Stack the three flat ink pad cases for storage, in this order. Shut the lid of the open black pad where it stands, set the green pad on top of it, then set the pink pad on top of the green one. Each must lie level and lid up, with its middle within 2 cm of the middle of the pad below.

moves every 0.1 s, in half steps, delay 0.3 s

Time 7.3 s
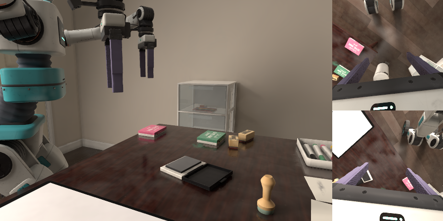C511 R467517401500600500467500594128e410428357 L478513509500600500466500594128e425455562

hold
R502500499
R512498496500502497500
R529494489503506493500e502518489
R549490480502510489500e505534479
R564488470502512486500e508544477
R577486461503518483500e513554476
R586486452505522482500e517566476
R592490443505526482500e521572478
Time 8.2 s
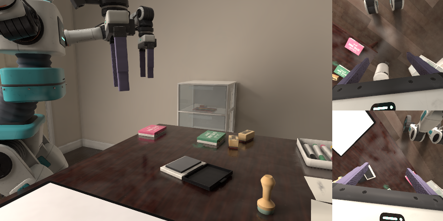C511 R475515398506600501472500596128e411434353 L478513509500600500466500594128e425455562

R593498435505532482500e529582482
R590506430505536487500e532590487
R584516429508538490500e542592497
R578530433505540494500
R566544441504542499500
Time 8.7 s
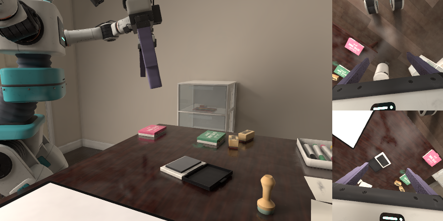C511 R497512385521598503493498600128e416451348 L478513509500600500466500594128e425455562

R554556452505540504500e553582527
R545564466506538508500e553568534
R533568481504534512500e555558540
R525566497503530515500e552556547
R516562509501526516500e548548547
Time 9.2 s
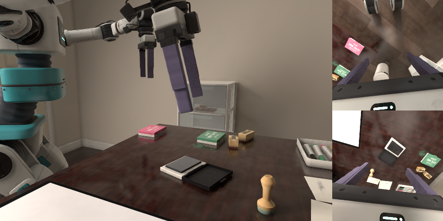C511 R517522368523597502530491595128e430476352 L478513509500600500466500594128e425455562

R509558516500522517500e542538546
R504548519499516516500e537528542
R501536519499512513500e530520535
R500526517500510510500e521514527
R499518513499506506500e514510517
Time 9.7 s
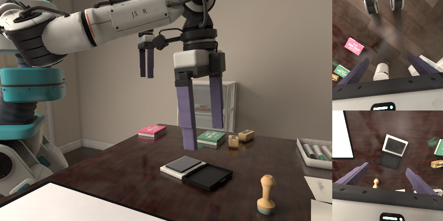C511 R523540367509600501556495583128e444490364 L478513509500600500466500594128e425455562

R502506506500502503500
R500502500
hold
hold
hold
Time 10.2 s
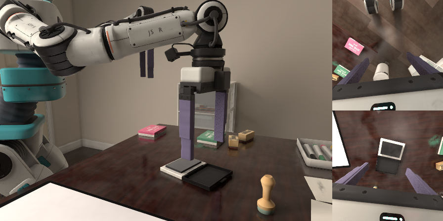C511 R523546371500600500562500578128e449493371 L478513509500600500466500594128e425455562

R500510500500502500483
R500526500500504500500
R503544500499506498500
R504554502499508498500
R503552500500508500500
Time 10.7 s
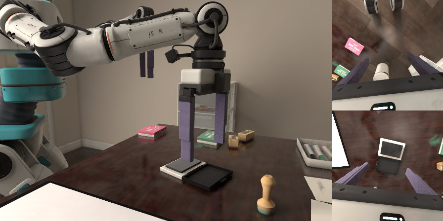C511 R523548371500600500563500578128e449494371 L478513509500600500466500594128e425455562

R502542499
R500528500
R500516500
R500506500
hold
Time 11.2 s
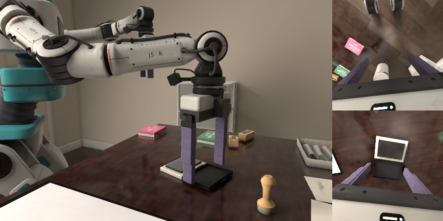C511 R523561371500600500567500574111e449499373 L478513509500600500466500594128e425455562

hold
R500500500500500500483
hold
hold
hold
hold
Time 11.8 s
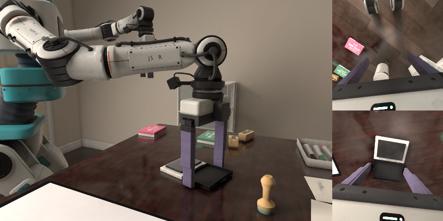C511 R523562371500600500567500574111e448499373 L478513509500600500466500594128e425455562

hold
R500500500499500498500
R502498499491500491500
R502496499483502483500
R500492497476502473500
R500490497470500467500
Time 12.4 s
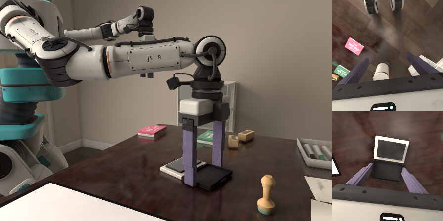C511 R524562371502600499567500574097e448499373 L478513509500600500466500594128e425455562

R500488500465500464500
R500486503464500462500
R498488504466498462500
R498490504469498466500
R498490504473500472500
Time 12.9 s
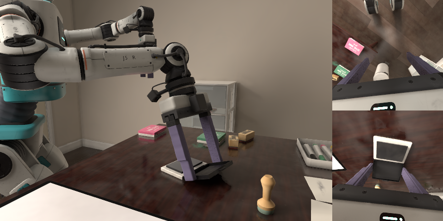C511 R524559371531591471568500573097e435500362 L478513509500600500466500594128e425455562

R498492504481500479510
R498496501490500490500
hold
hold
hold
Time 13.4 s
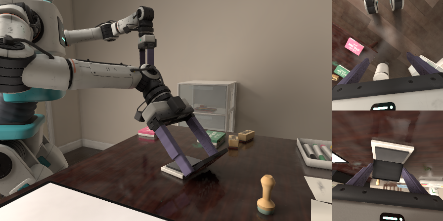C511 R523557372553570452567500574097e429501359 L478513509500600500466500594128e425455562

R502500499506500505500
R502502499515500514500
R502502496524500527500
R504502495532500536500
R504500495538500540500
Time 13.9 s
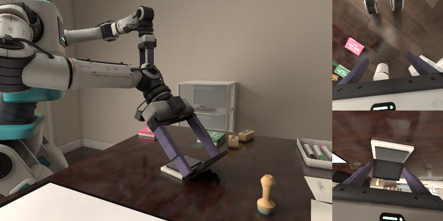C511 R523557372551573454567500574107e429501358 L478513509500600500466500594128e425455562

R503500498539500541500
R502498499539500541500
R501498502535500539500
R501496502525500529500
R500498500517500517487
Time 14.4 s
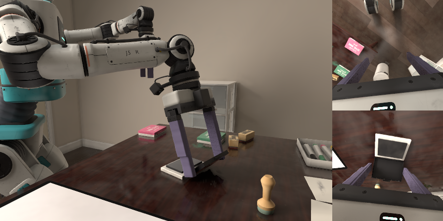C511 R524557371520596482568500574107e437499363 L478513509500600500466500594128e425455562

R499500498509500509500
hold
hold
R499500498
hold
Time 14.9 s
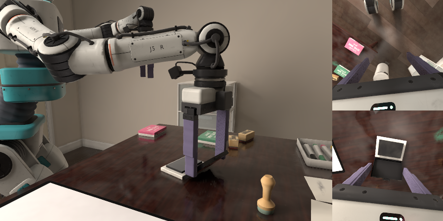C511 R524556371500600501567500574097e450497373 L478513509500600500466500594128e425455562

R499500498497500500496
R500498500491500491500
R498494501483500483500
R494490502474500474500
R493488505469500466500e439494445
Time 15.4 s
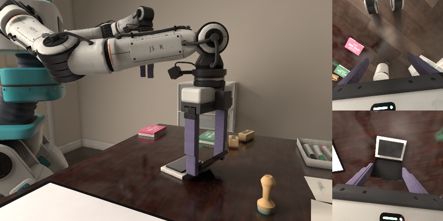C511 R524556371502600499567500574097e449497373 L478513509500600500466500594128e425455562

R491488509465500461500e443484450
R488490511464500462500
R489492512464500462500
R491492511468500464500
R494494509475500471500
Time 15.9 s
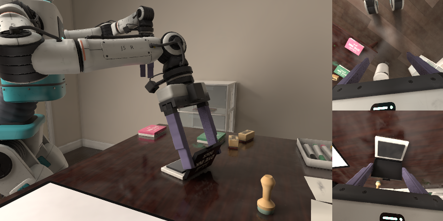C511 R522553372532590471568500574097e435497360 L478513509500600500466500594128e425455562

R495496506481500479510
R497498502490500490500
hold
R500500500
R500500500
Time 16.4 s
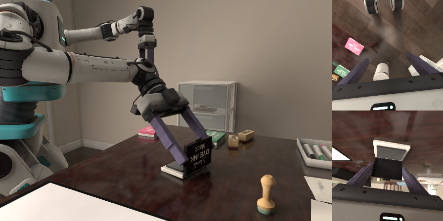C511 R520552375554568451568500574097e429498357 L478513509500600500466500594128e425455562

R503494498505500507500
R507484493511500512500
R512470486519500521500
R516462484524500527500
R514466488520500522500
R508478494515500514461
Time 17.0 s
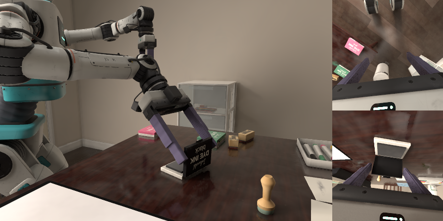C511 R521550374551572453568500574107e429497357 L478513509500600500466500594128e425455562

R505488497507500507500
R502496499
R500500500500500500500
hold
hold
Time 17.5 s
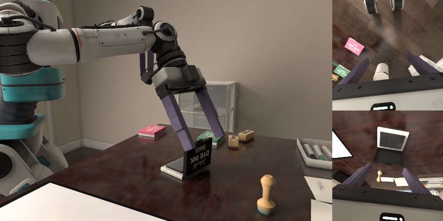C511 R524543371537586466568500574103e434494358 L478513509500600500466500594128e425455562

R497502502
R483506514502500503500
R471510528505500507500
R464516532510500510500
R466520531512500514500
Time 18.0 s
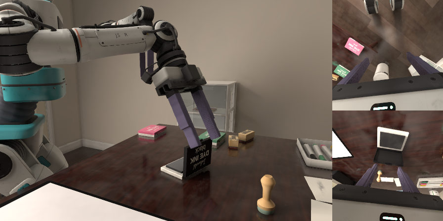C511 R524543371537586466567500574068e433493358 L478513509500600500466500594128e425455562

R471524528513500515500
R476528524516500516500
R479530519516500516500
R481532515514500517500
R486530512514500517500
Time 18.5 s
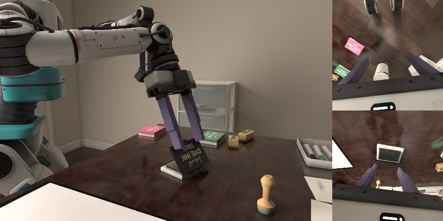C511 R515547379528592474567500574068e433494358 L478513509500600500466500594128e425455562

R493526507512500514500
R496520505507500507500
R497514502
R498510501
R498508501
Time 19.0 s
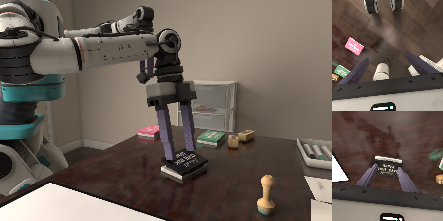C511 R511555383514598487567500574068e434498360 L478513509500600500466500594128e425455562

hold
hold
R502486503500500500540
R507470510500500500540
R516452526501498502540
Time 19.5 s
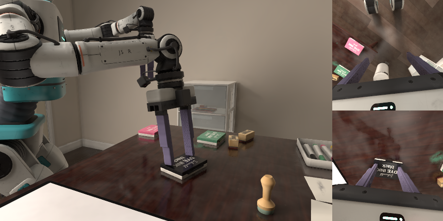C511 R510558384513598488567500574068e434499360 L478513509500600500466500594128e425455562

R525444546502496503540
R537450567502492503523
R547462584503490505500
R552478595503488505500
R554492599503488505500
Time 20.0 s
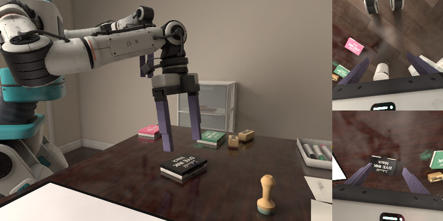C511 R514548390512599489566500575109e440499365 L478513509500600500466500594128e425455562

R556502600503488505500
R558508604505488504500
R556510600504490502500
R551508591504490502500
R538506568503492500500
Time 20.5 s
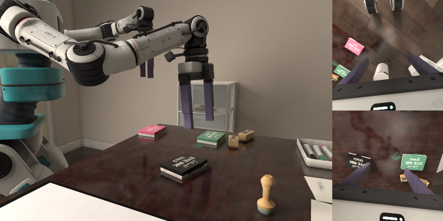C511 R528543415507600494558501582116e459499389 L478513509500600500466500594128e425455562

R525506543502496499500
R514504520502498499500
hold
hold
hold
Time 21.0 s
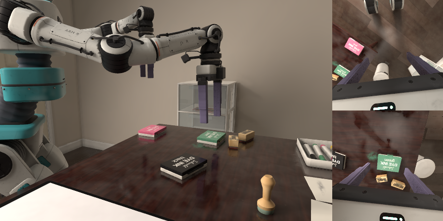C511 R539545437504600497551501586116e468492412 L478513509500600500466500594128e425455562

hold
hold
R500514500500500500496
R500530497
R500548497
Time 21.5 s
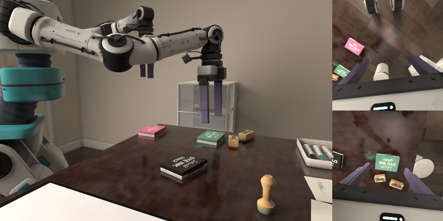C511 R540545438505600497551500586116e468492412 L478513509500600500466500594128e425455562

R499558496
R500554497
R500544497
R502530499
R500518500
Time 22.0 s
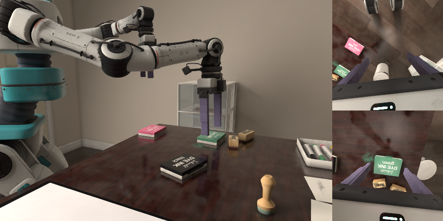C511 R540556437504600497550500586112e467496412 L478513509500600500466500594128e425455562

hold
R500502500
hold
hold
R500500500500500500478
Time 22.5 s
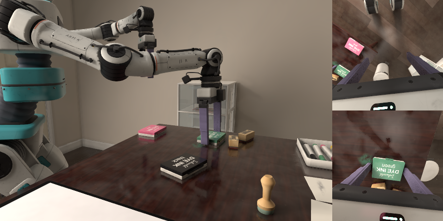C511 R540562437505600497551500586112e466498413 L478513509500600500466500594128e425455562

hold
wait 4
R500498500
R500486500500500500492
R500468500
R500442497
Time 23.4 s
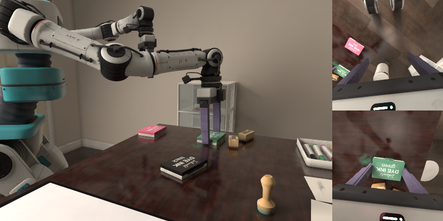C511 R540562437505600497551500586097e466498413 L478513509500600500466500594128e425455562

R495426489e507474475
R482430464501504502500
R468448437501508502500
R455472414501510502500
R446490399501512502500
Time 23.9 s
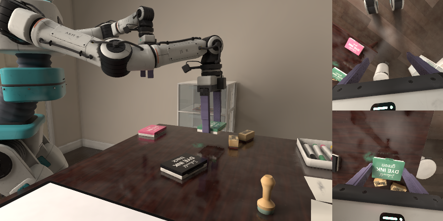C511 R540551436505600497551500586097e467495410 L478513509500600500466500594128e425455562

R446498391500514503500
R445500390500516503500e447494400
R443504391501516502500e439484399
R444510393501514502500e435486411
R453526408500510503500e439488430
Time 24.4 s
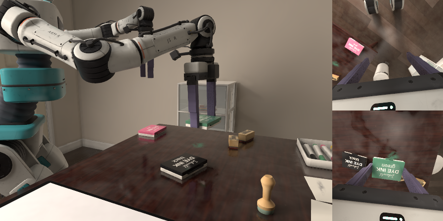C511 R528543412505600497559499581097e458498387 L478513509500600500466500594128e425455562

R462540429
R476538451500502500500
R485526471
R494512487
R499504496498500501500
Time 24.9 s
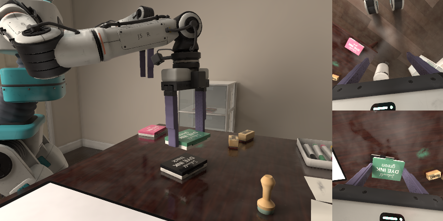C511 R514548386503600497567500574097e442495364 L478513509500600500466500594128e425455562

hold
hold
R500508503
R500516503
R498522501
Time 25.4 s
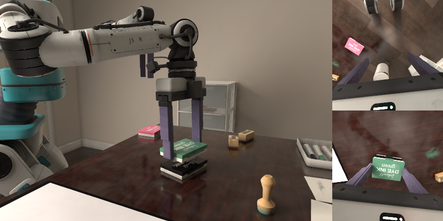C511 R512552382503600497567500574097e439494362 L478513509500600500466500594128e425455562

R498522501499500498500
R500516500
R500508500502500499516
hold
R500500500500500500500
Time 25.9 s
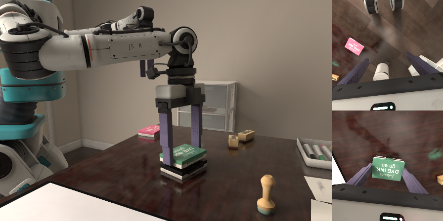C511 R512557382504600496567500574097e438496362 L478513509500600500466500594128e425455562

hold
hold
hold
hold
hold
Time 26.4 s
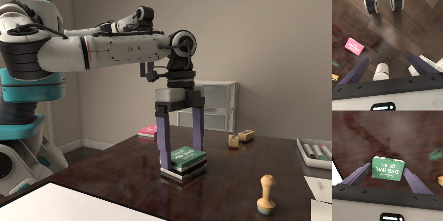C511 R512558382504600497567500574113e438496362 L478513509500600500466500594128e425455562

R500486500
R498470504500500500503
R492454523500496500500
R484446550501494502500
R473452580501492502500
R466464602501488502500e521500517
R464478608501486504500e525496519
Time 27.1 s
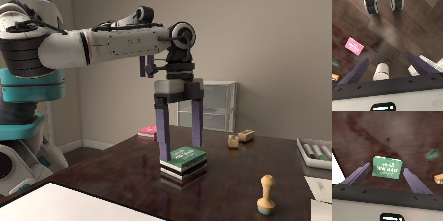C511 R511550386504600497566499575113e439494362 L478513509500600500466500594128e425455562

R460490611502486503500e530498525
R460500614502486503500e533498530
R461504615502486503500e538500537
R460506618502486503500e541502545
R459508619504486502500e542502553
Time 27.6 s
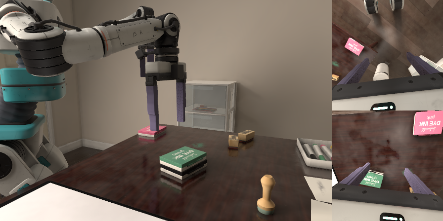C511 R502543411503600498558500582116e444494366 L478513509500600500466500594128e425455561

R460506618504486502500e543496558
R462506610502486503500e542494561
R472504583502490503500e532490546
R482504551503494500500
R492502523503496500500
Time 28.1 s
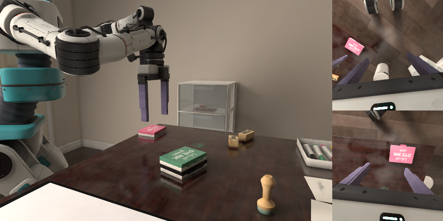C511 R491544444501600499546500589116e456494380 L478513509500600500466500594128e425455562

hold
hold
hold
hold
R501512502500502500495
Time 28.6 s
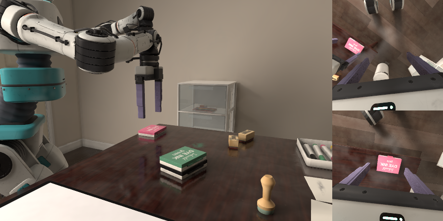C511 R486545457500600500541500591116e461493388 L478513509500600500466500594128e425455562

R504528502
R505546504
R505558504500502500500
R505556504
R504544502
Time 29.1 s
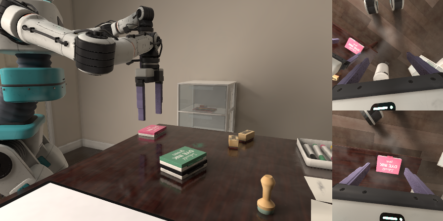C511 R487548457500600500542500591116e460494388 L478513509500600500466500594128e425455562

R500528500
R500518500
hold
R500502500
hold
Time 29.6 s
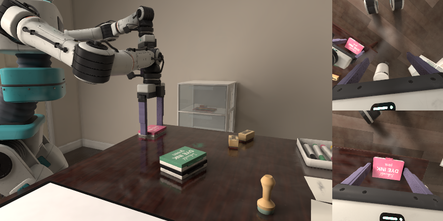C511 R487561458500600500543500590111e458500389 L478513509500600500466500594128e425455562

hold
R500500500500500500478
hold
hold
hold
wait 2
